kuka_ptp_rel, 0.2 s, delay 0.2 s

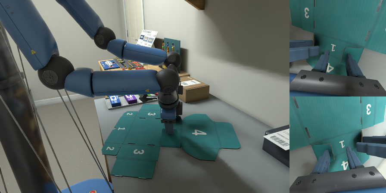R joints 1 13 75 24 -83 11, 534 -128 63, 10 41 -91, 21 88 42, 49. L joints -18 31 47 26 -77 -1, 556 -34 63, -9 -41 -91, 21 88 -42, 48. Torso joints 816. Base. Camera 436 -778 449, 1 93 -38, 100 -4 -6

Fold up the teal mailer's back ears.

R: PTP_REL {A1 1.67, A2 -0.68, A3 1.58, A4 -5.74, A5 -2.75, A6 -1.15}
L: PTP_REL {A1 1.26, A2 -1.11, A3 2.52, A4 -6.16, A5 -1.58, A6 -0.14}
